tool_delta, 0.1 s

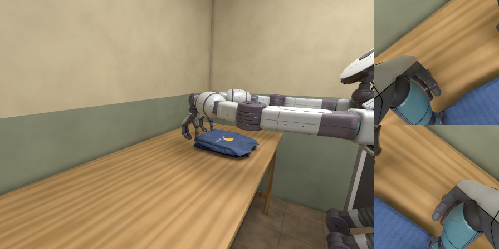R 162 380 1368, 29 94 -17, -79 33 51, 35, tips 21 30 153, 30 85 155, 6 86 155. L 42 382 1195, 27 94 -19, 79 -33 -52, 35, tips 21 -30 153, 30 -86 154, 6 -86 154. Base. Camera 454, 0 24 97, 100 0 0

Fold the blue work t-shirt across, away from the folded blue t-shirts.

R500504491491501500499t500500500i500500500m500500500 L500496493509500500499t500500500i500499500m500500500 B500500500
